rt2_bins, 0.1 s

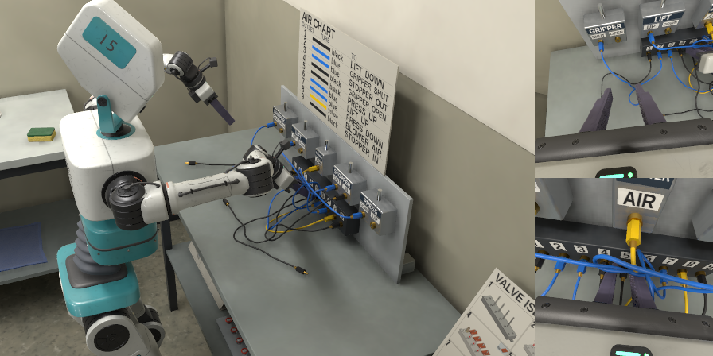R 654 0 932, 73 0 -69, -1 -100 -1, 24. L 477 278 1117, 58 0 -82, -1 -100 0, 46. Base. Camera -124 -1472 2010, 34 78 -52, 92 -39 1

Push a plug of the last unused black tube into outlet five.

0 128 128 129 128 128 128 206 128 128 128 128 128 128 162 128 128 128
